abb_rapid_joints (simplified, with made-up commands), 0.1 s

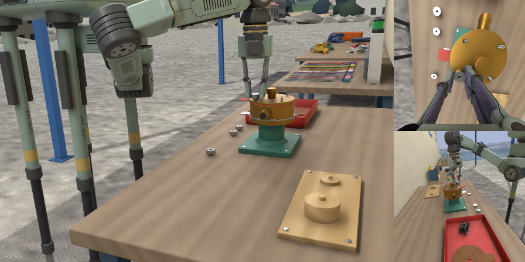R joints 66 114 -69 112 -60 99 -46, 627 -23 163, 0 0 -100, 99 15 0, 23. Torso joints 582. Base. Camera 900 -967 350, -41 86 -29, 91 42 -5
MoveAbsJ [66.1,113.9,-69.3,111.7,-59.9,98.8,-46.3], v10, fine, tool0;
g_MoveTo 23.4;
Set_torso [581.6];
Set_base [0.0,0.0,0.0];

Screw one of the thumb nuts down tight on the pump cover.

MoveAbsJ [66.4,114.3,-69.6,111.7,-59.5,98.3,-16.1], v20, fine, tool0;
g_MoveTo 19.5;
Set_base [0.2,0.0,0.0];
